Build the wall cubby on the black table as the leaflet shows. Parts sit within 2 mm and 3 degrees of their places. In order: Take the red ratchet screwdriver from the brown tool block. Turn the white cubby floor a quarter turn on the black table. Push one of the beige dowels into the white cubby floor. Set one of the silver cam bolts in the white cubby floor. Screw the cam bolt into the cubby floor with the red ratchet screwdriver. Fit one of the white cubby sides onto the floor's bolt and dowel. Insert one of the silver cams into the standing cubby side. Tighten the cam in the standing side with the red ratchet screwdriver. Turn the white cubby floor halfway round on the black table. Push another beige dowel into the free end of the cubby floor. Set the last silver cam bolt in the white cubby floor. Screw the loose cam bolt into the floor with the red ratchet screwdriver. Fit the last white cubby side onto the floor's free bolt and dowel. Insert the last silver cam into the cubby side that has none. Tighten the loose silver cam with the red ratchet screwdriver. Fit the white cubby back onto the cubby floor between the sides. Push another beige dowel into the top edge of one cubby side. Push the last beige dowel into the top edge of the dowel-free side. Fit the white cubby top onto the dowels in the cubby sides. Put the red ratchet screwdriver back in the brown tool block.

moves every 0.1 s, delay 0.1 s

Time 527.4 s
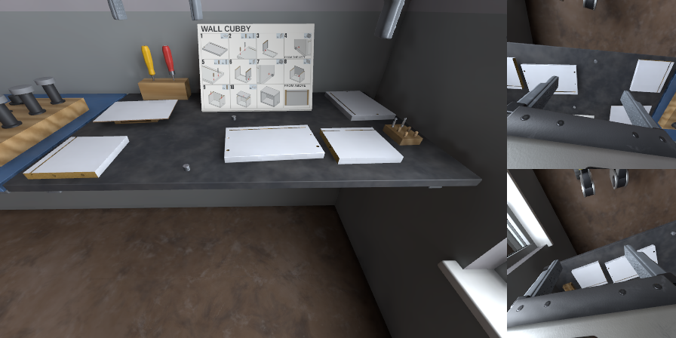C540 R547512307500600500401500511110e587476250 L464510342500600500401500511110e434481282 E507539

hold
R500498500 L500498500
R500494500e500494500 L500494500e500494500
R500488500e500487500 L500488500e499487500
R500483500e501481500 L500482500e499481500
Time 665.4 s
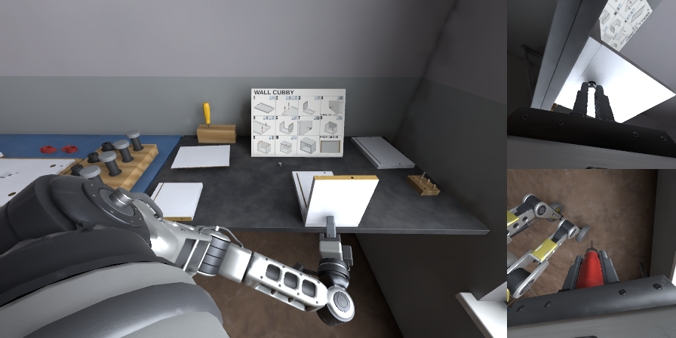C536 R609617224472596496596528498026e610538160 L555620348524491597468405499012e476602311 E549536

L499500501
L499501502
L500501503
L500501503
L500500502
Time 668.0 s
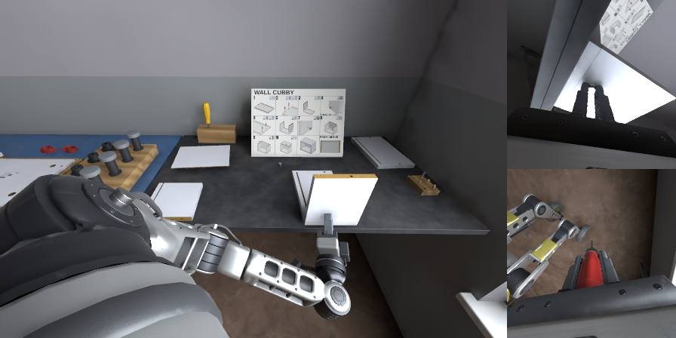C536 R609617224472596496596528498026e610538160 L555620350524491597468405499012e475601312 E549536

R473507551518520514500 L500500492
R468508563522524517500 L500499482500500500492
R466509568523526520500e504520515 L502491474500499498500e506503494
R467509569522526520500 L504478474500497495500
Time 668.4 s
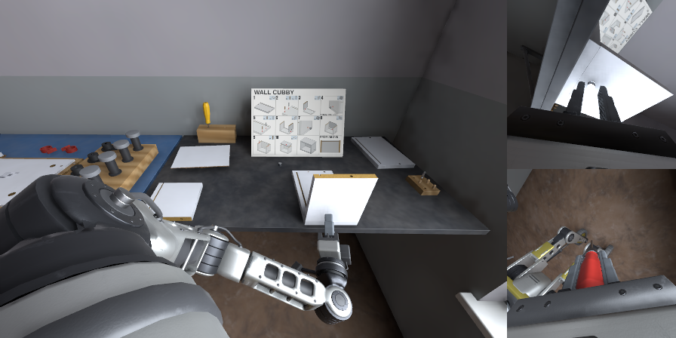C536 R599619243457586527586548482026e611543163 L555620347524491597468405499017e475602310 E549536

R467508569521525520500 L507458485500495491500
R467507568521524520500 L509442497500493488500
R468506567519523521500 L510435506500492485500e524489507
R469505565518523521500 L509435509500492484500e526490503
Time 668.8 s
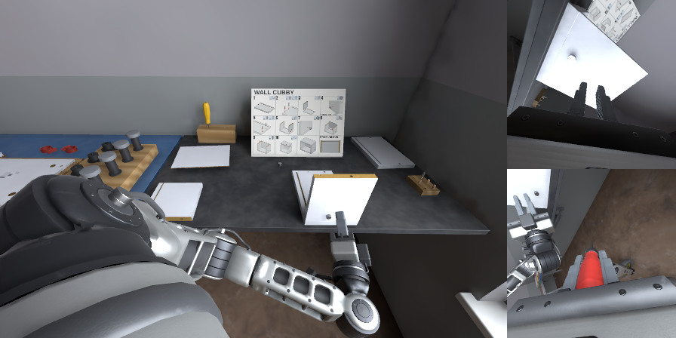C536 R584623272452558566559577475026e612557173 L557604340516489598458409497017e480602309 E549536

R467503562517524522500 L507436511499491483500e526494495
R466502559516525523500 L504438512499491482500e528496488
R466498554515525523500 L502441516499491480500e530493488
R466494549513526523500 L500445519499490479500e532489490
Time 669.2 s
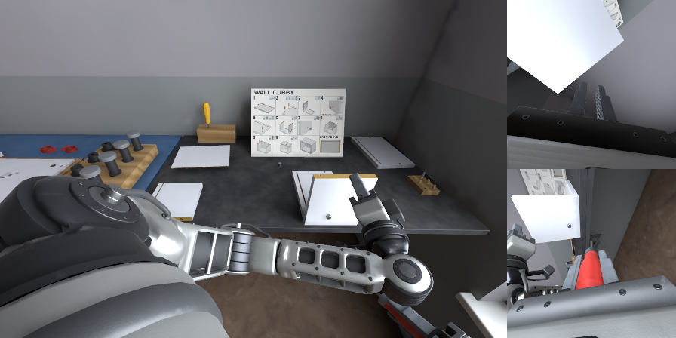C536 R570625299465525590522596482026e598587182 L560577345501488599437423491017e492599308 E549536

R469491538511525522500 L497447524498489476500e536485490
R474490526509521519500 L493449530497487471500e539479492
R484492514506515513500 L489458536495485467500e539475491
R493495506 L485472540494484465500e533471496
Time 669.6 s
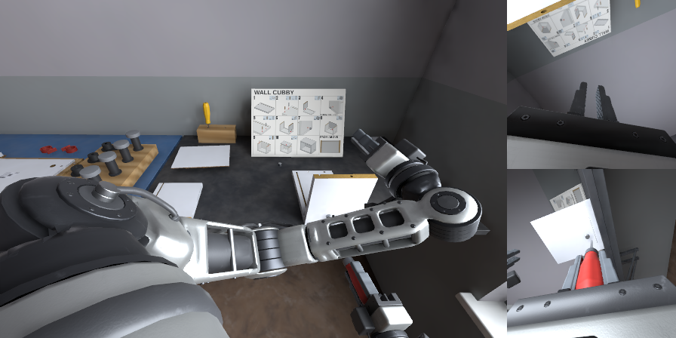C536 R558622314490504599490599495026e562612188 L559556353484493598419444483017e507592304 E549536

R498498501500502501500 L483490541492484465500e525470504
L482505541491483464500
L481521539489482464500
L482534535488481465500
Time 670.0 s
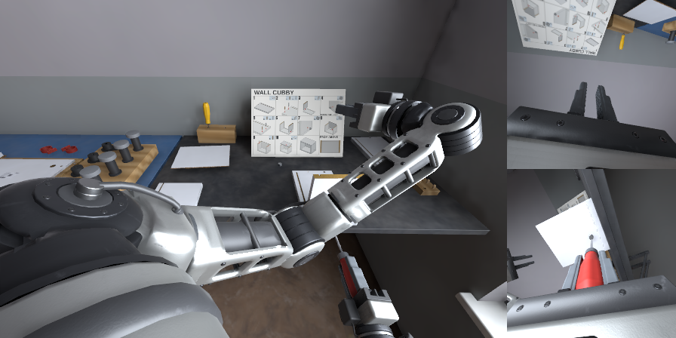C536 R555620316500501600482598499026e553614189 L553547370463517591407488464017e518580305 E549536

L485545530486480466500
L489554524485480467500
L493561517483480468500
L497566509481479469500e498493509
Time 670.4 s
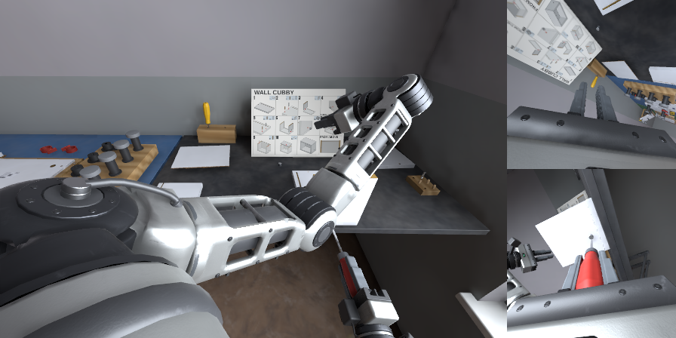C536 R555620316500501600482598499026e553613189 L545565385457558569429526435017e522572308 E549536

L502567500480478470500
L507569491479478472500
L513567481478479474500
L518562471477480476500
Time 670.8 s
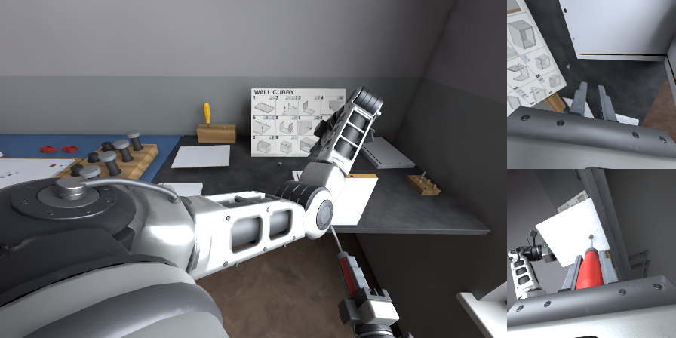C536 R555620316500501600482598499026e553613189 L545594386473589536467527410017e521570311 E549536

L519551469479482480500
L516538473484487486500
L510523482490492492500
R500500500 L505510491
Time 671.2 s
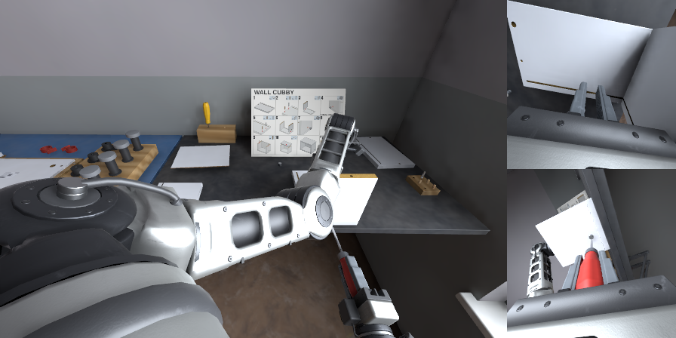C536 R555620316500501600482598499026e553613189 L553616374497600504497504400017e521572309 E549536

L501502498499499499500
hold
hold
hold
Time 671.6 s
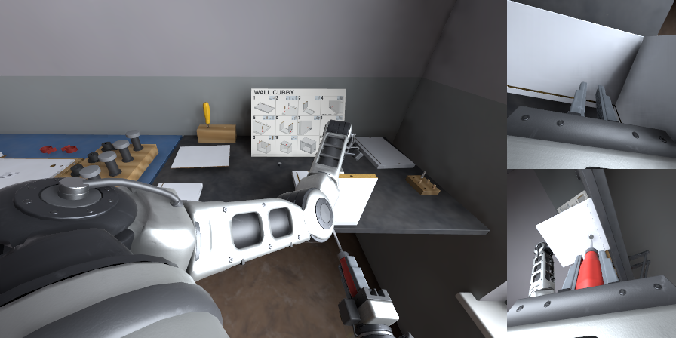C536 R555620316500501600482598499026e553613189 L554619372500600500500500400017e521572309 E549536

L500499500
R499499499
hold
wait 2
L499511500
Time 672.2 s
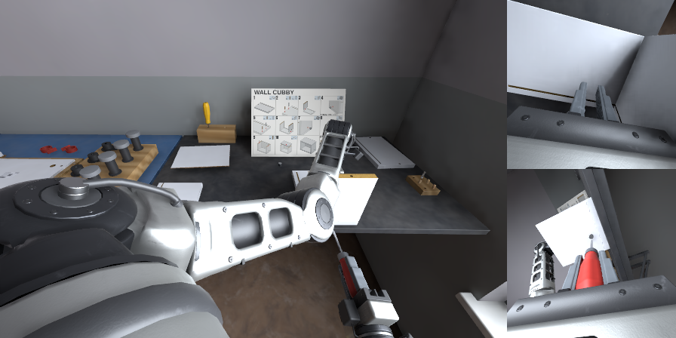C536 R554620316500501600482598499026e553613189 L554619372500600500500500400017e521572308 E549536

L499521500
L498524500
L499520501
L499519500
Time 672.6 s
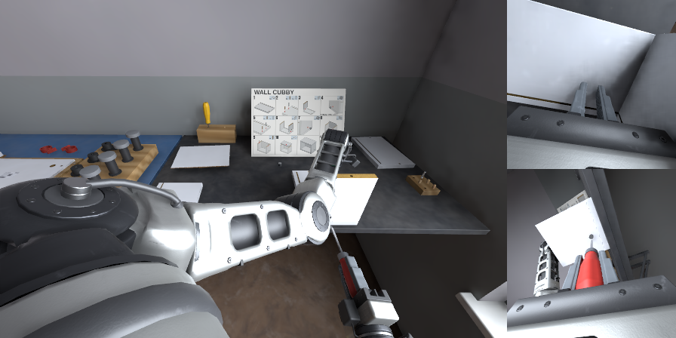C536 R554620316500501600482598499026e553614189 L554626372500600500500500400017e520574309 E549536

R500501501 L500522500
L500523500
hold
hold
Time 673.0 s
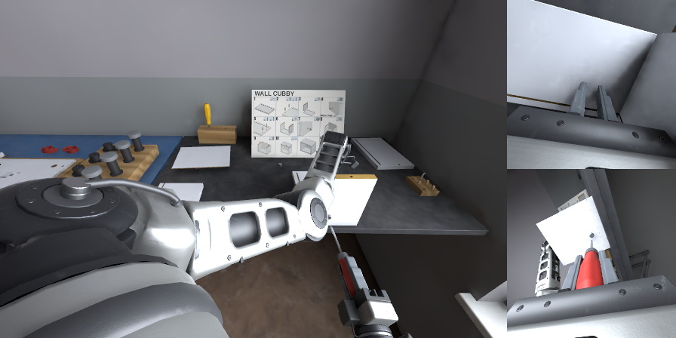C536 R555620317500500600483598500026e553614190 L554626373500600500500500400018e520574311 E549536

hold
hold
R502502509
R504502515
R504502517
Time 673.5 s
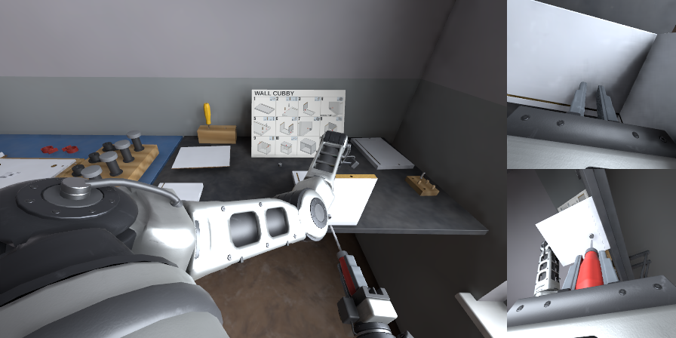C536 R555620318500500600483598500026e553614191 L554626373500600500500500400018e520574311 E549536

R503502515
R502502513
R502502512
R502502512 L500524498
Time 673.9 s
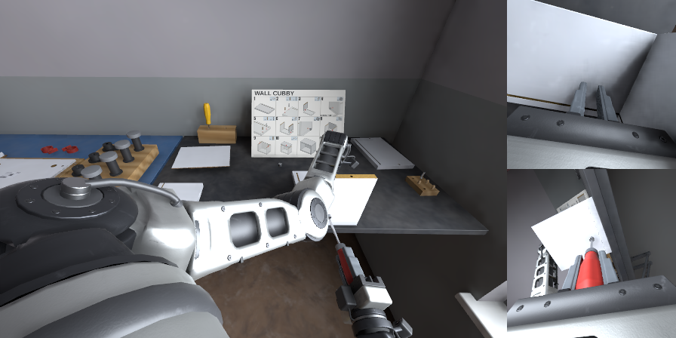C536 R556620323500500600483598500026e554613197 L554626373500600500500500400018e520574311 E549536

R501503512 L500524496
R501502512 L500524493
R501502512 L500524492
R500501510 L499524489
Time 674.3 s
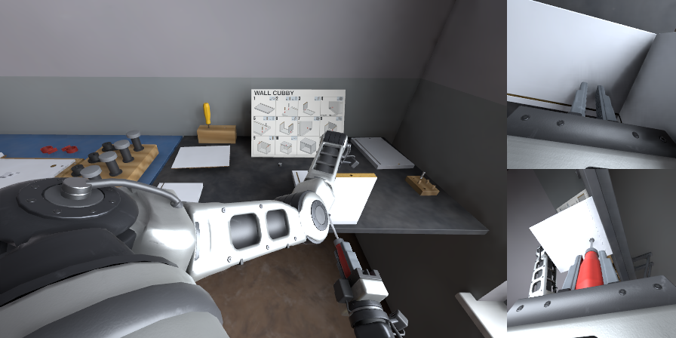C536 R556620326500500600483598500027e553613200 L554626374501600502501502400015e520574310 E549536

hold
hold
R500501510499500525500
R500501511498500549500
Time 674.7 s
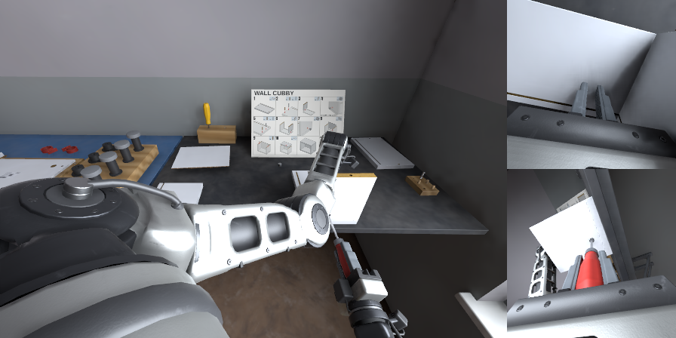C536 R556621327500500600479598500026e553613200 L554626374501600503501503400015e520575309 E549536

R500501511498499560500
R500501511498499561500
R499501511498500561500
R499501511498500561500
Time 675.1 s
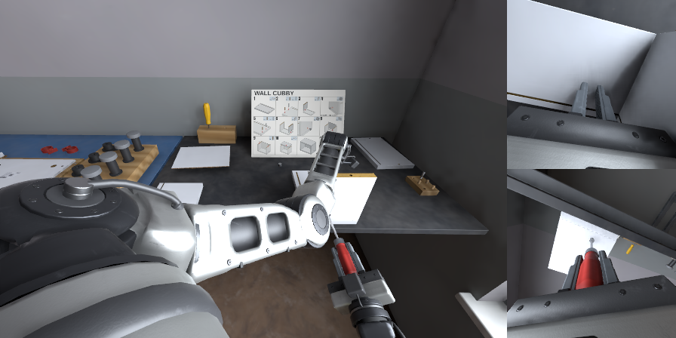C536 R556621327499502600413548498027e556612200 L554626374501600504501503400015e520575309 E549536

R499501509499499561500
R499501509499499561500
R499501509498499561500
R499500510498499561500
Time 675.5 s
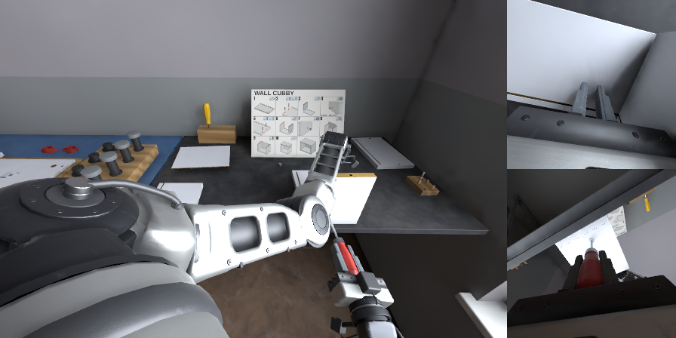C536 R555621327497501600407464498026e558612201 L554626374501600504501504400015e520575309 E549536

R499500510498499561500
R499500510499499559500
R499500510499499550500
R499500510499499540500
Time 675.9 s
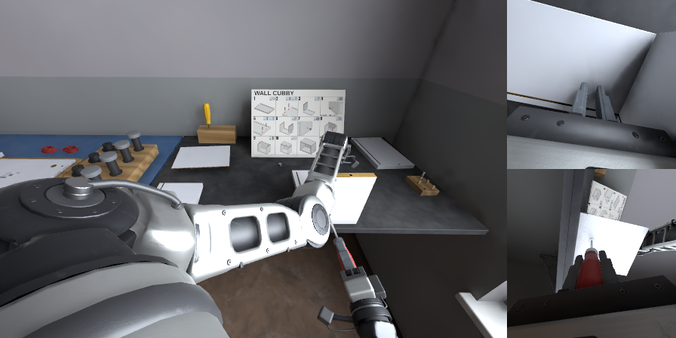C536 R555621327495500600466406498026e562610202 L554626374501600504501504400015e520575309 E549536

R499499510499499536500
R499499510499499535500
R499499511499499534500
R500499511499499534500
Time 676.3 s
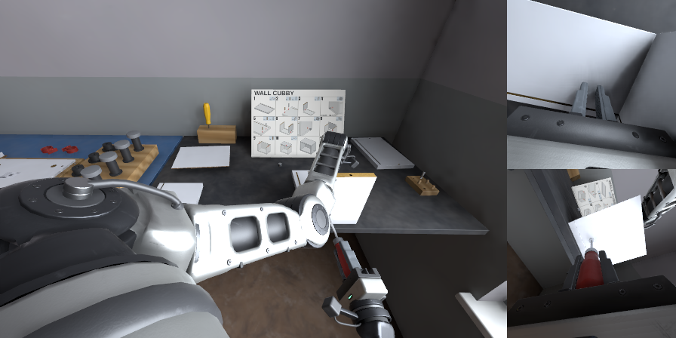C536 R555620327496499600517401499026e566609202 L554626374501600504501504400015e520575309 E549536

R500499511499499534500
R500499511499499534500
R500499511499499534500
R500499511499499534500
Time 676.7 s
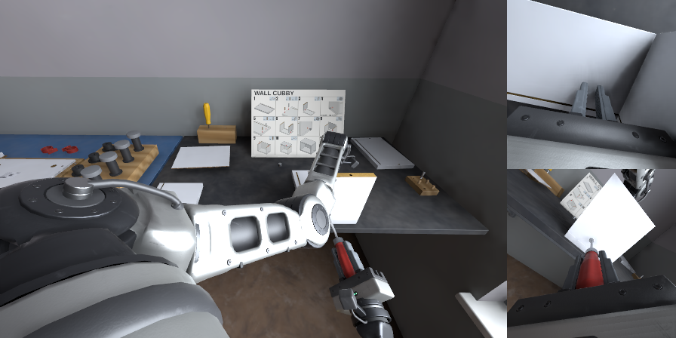C536 R555620327496498600561421501026e569608203 L554626374501600504501504400015e520575309 E549536

R500499511499500535500
R500500511499500535500
R500500511499499534500
R501500512499499534500
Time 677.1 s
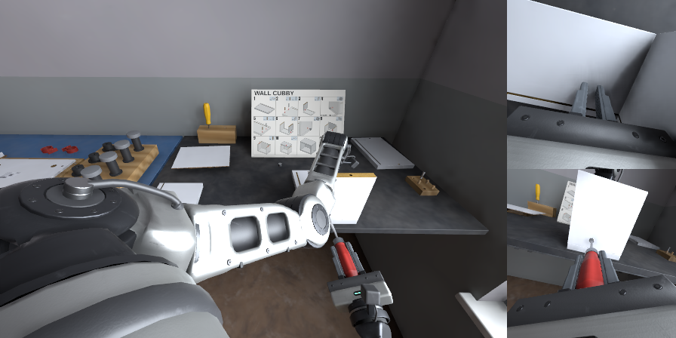C536 R555620327497497600591459502026e572606204 L554626374501600504501504400015e520575309 E549536

R500499512499500536500
R501502502499500494500 L501503502499500500500
hold
L501503501
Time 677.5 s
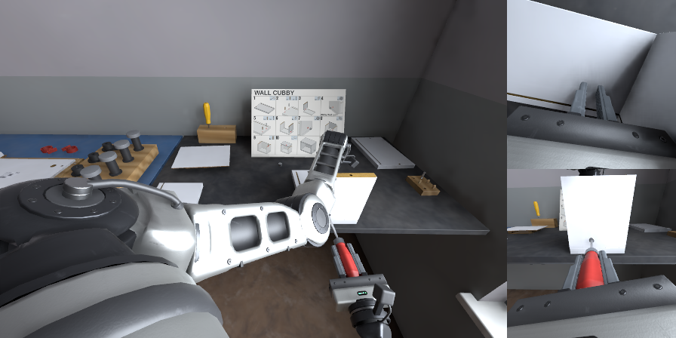C536 R555620327497497600598479502027e573606203 L554626374501600503501503400017e520575309 E549536

hold
hold
R500502492500501500500 L500498501
R500502483 L500492503
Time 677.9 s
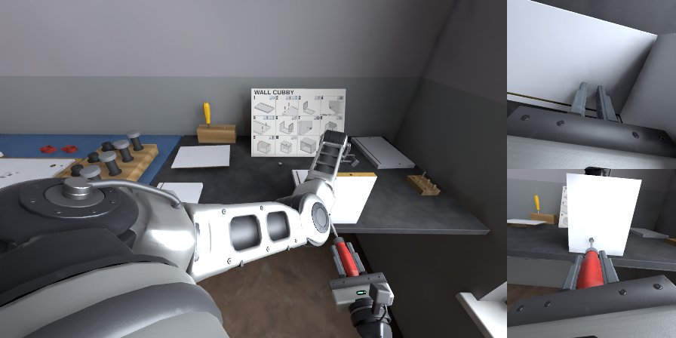C536 R555620326497497600595470502027e573606203 L554626374501600503501503400017e520575308 E549536

R501501477 L500486506
R500499478 L500484506
R499500486 L500480505
L500476503
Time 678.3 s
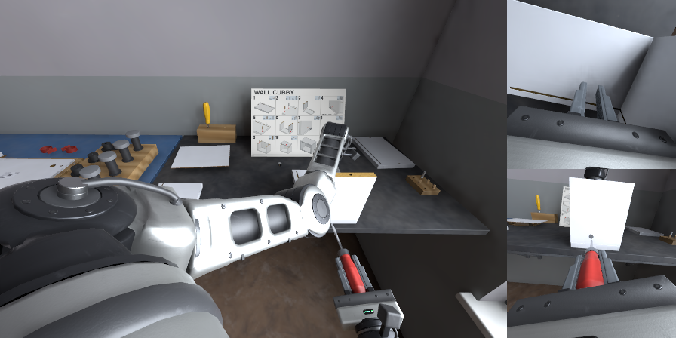C536 R555621318497498600595470502027e573607195 L554620376501600503501503400017e520572310 E549536

L500473502
L500475500
L500484499
hold
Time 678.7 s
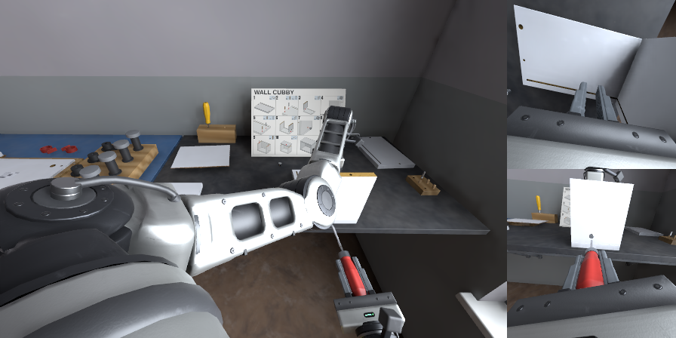C536 R555621317497497600595470502027e573607194 L554609376501600503501503400017e522568311 E549536

hold
L500501500
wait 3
L499501500
hold
L500501500
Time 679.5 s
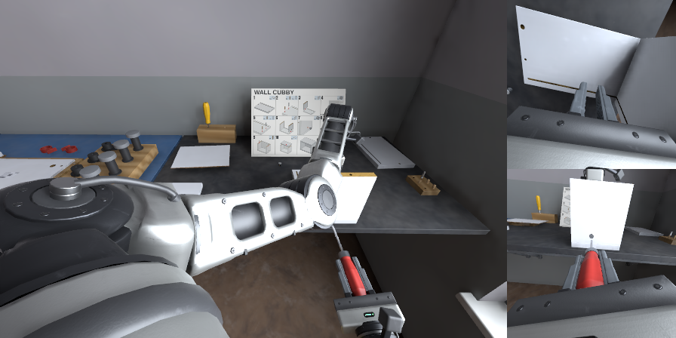C536 R555621317497497600595470502027e573607194 L554609376501600503501503400017e522567311 E549536

hold
hold
B504500497
B517500488
B533499476
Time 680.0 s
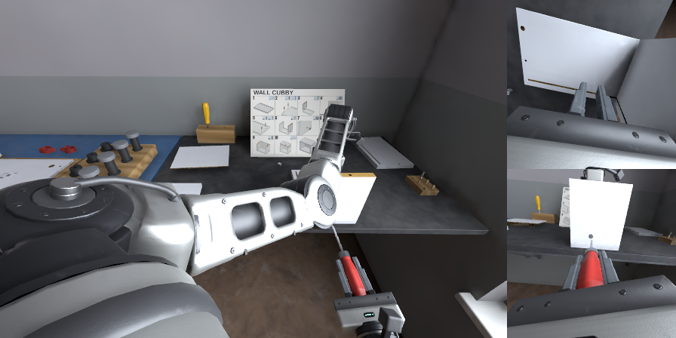C536 R556621317497497600595470502027e573607194 L554609376501600503501503400017e522568311 E549536

R503501501 L503503501 B546499466
L503502500 B551498462
B548498465
B537499473
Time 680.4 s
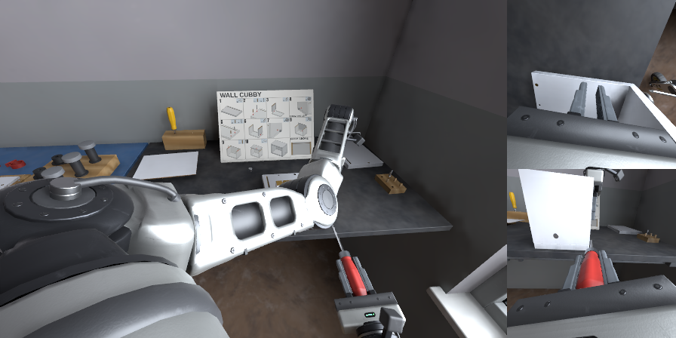C537 R556621317497497600595470502027e571607193 L554610376501600503501503400017e519567309 E549536

B520500485
L497499500
R498499499
hold
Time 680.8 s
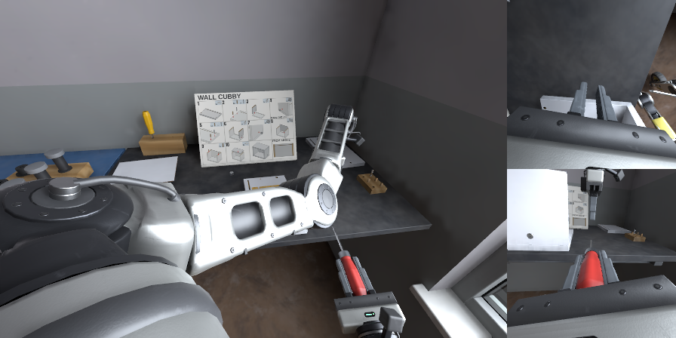C537 R555621317497497600595470502027e573607193 L554610376501600503501503400017e522567311 E549536

hold
hold
hold
L490491505510502502540
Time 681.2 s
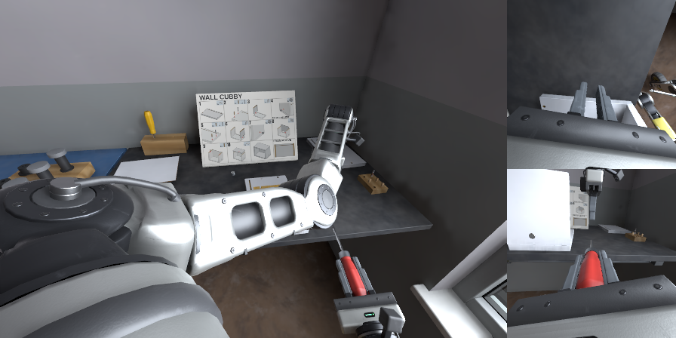C536 R556621317497497600595470502027e573607194 L554609376501600503501503400017e522567311 E549536

L479481511520504504540
L471472514528506506540
L467466517533508508540
L466459519537510510536
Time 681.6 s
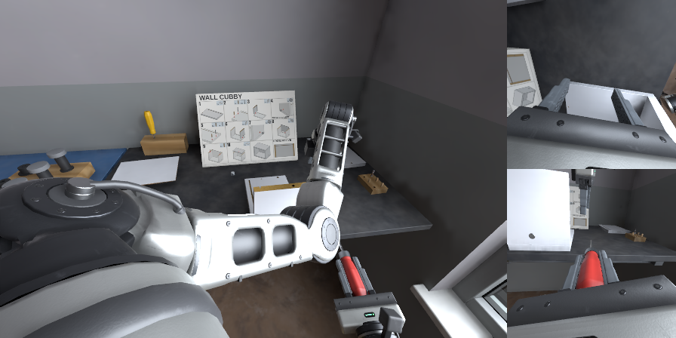C536 R556621317497497600595470502027e573607194 L545601381496594534493533406089e523576303 E549536

L467454519538511511500e476538484
L471451518538512512500e463539497
L475450516537513514500e458536503
L481450513536514515500e458530505
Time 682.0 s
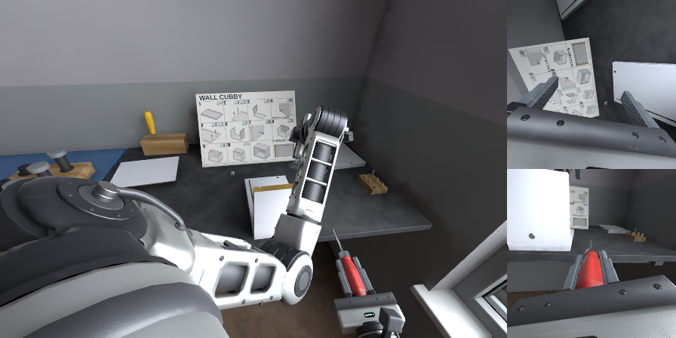C536 R556621317497497600595470502027e573607194 L531581388492561579470574439110e513592296 E549536

L485450510535514516500
L490452507534515517500
L494455504533515518500
L499459502532515518500
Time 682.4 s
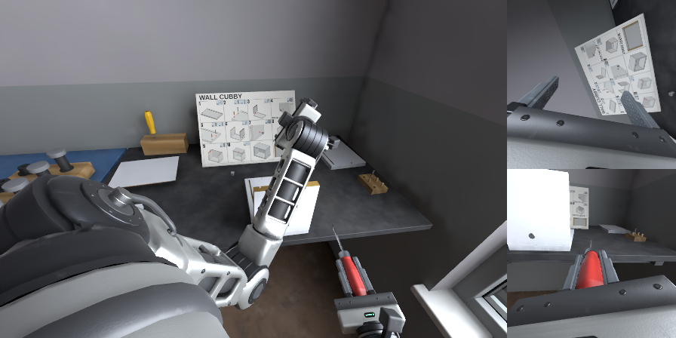C536 R556621317497497600595470502027e573607194 L526560392502515599443581489110e495603298 E549536

L502463499531515519500
L506468496529516520500
L509472495529516521500
L513477493529516523500e447486522
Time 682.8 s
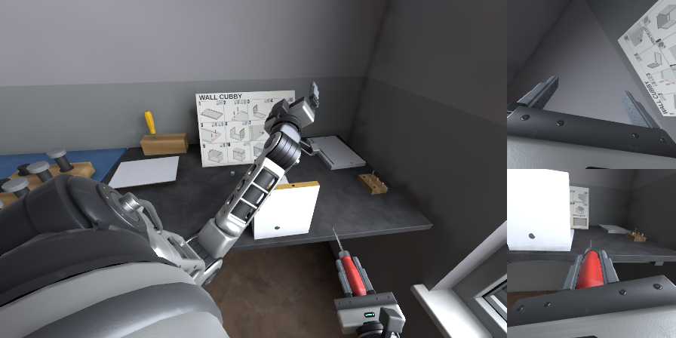C536 R556621317497497600595470502027e573607194 L527545391526476593425555536110e471605305 E549536

L516483492528515524500
L518490491527515525500
L520498491527516527500
L521506492526516529500
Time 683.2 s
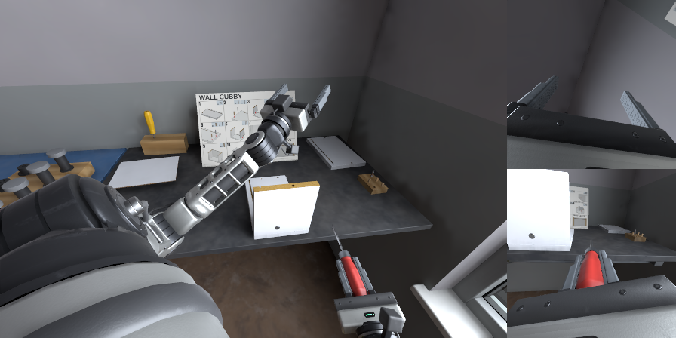C536 R556621317497497600595470502027e573607194 L534539387558458570425505566110e450597315 E549536

L521513493525515529500
L521522495523514530500
L520529497522514532500
L516535499520514533500
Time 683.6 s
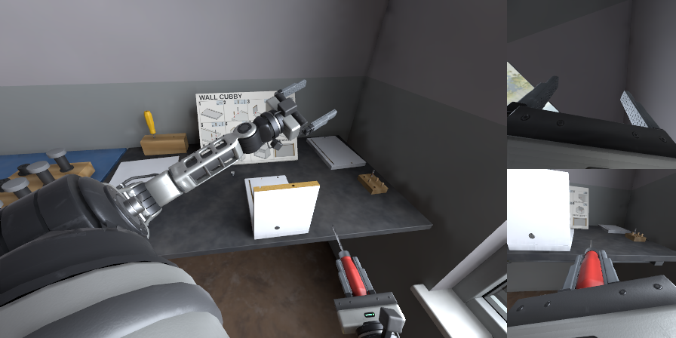C536 R556621317497497600595470502027e573607194 L542545385584468544446458573110e438583324 E549536

L512541502519513534500
L508547505517512535500
L502552508515511536500
L496556511513511538500e513476515
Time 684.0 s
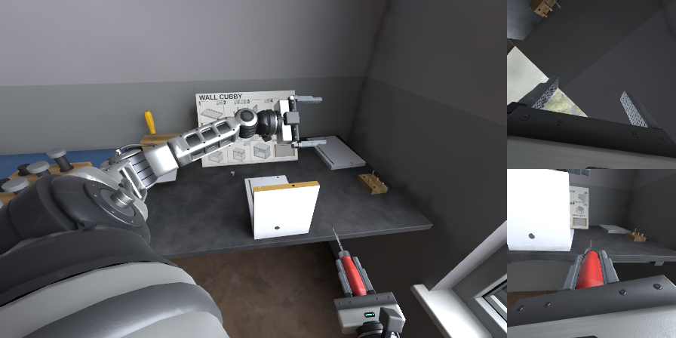C536 R556621317497497600595470502027e573607194 L548565387597511520497420560110e436569332 E549536

L489558513511510539500e518483513
L482558514509509540500e521487511
L476558513506508541500
L468554512503506541500
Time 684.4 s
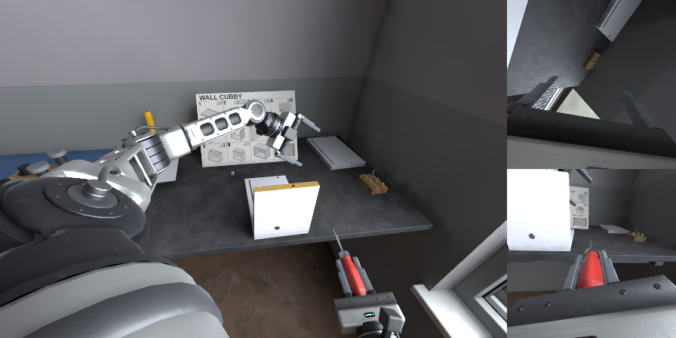C536 R556621317497497600595470502027e573607194 L542589392578561512551426545110e443561338 E549536

L462551510501505541500
L456545507498504541500
L453538503495502540500
L458528499495501534500
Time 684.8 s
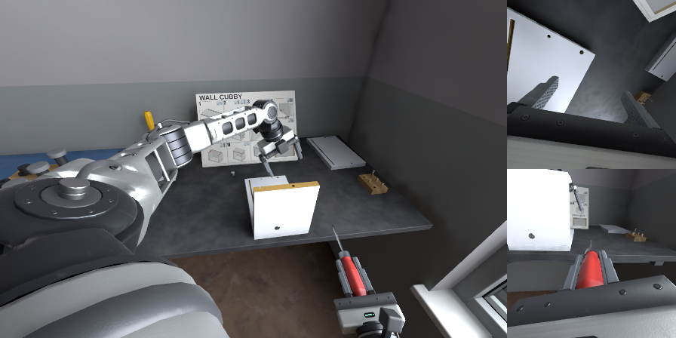C536 R556621317497497600595470502027e573607194 L528608396537592507584463540110e455559342 E549536

L468518497495500525500
L482509497497500514500
hold
hold
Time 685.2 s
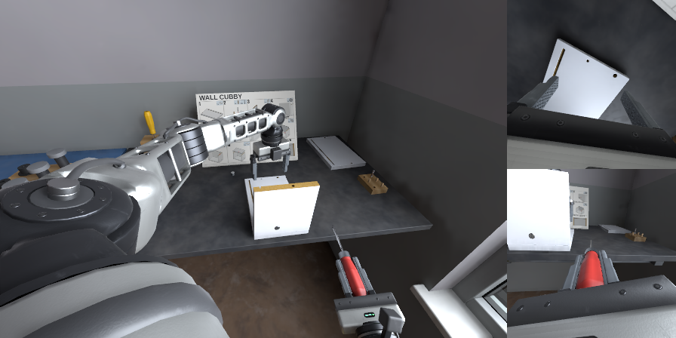C536 R556621317497497600595470502027e573607194 L513616395500600500591500541110e464558343 E549536

hold
L501514500
L500526500
L499527500
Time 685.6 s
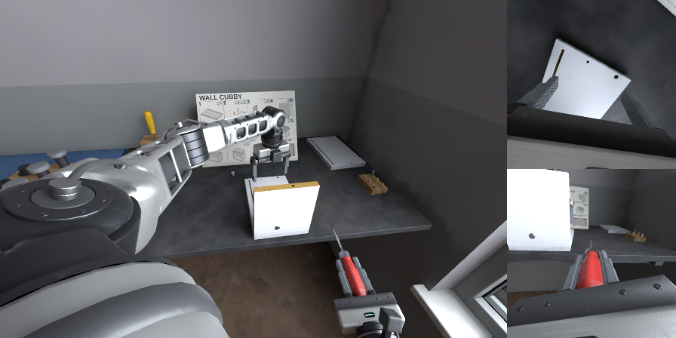C536 R556621317497497600595470502027e573607194 L513620395500600500591500541110e464559342 E549536

L500520500
L499516500
L497515499500497500500
L492516497500489500500
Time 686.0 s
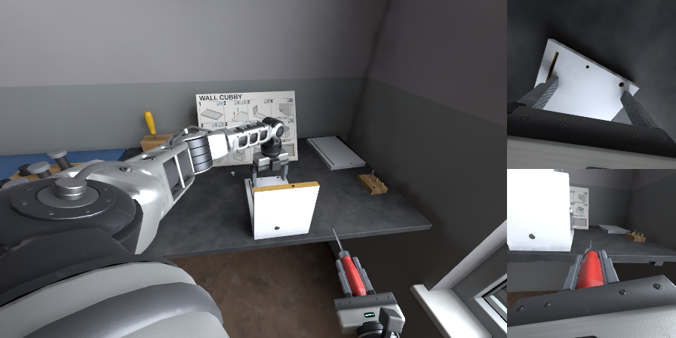C536 R556621318497497600595470502027e573607194 L513626396500600500591500541109e466562342 E549536

L485516495499480499500
L481516493500476499500
L481516493500476500500e474502497
L482516491500476500500e475501497
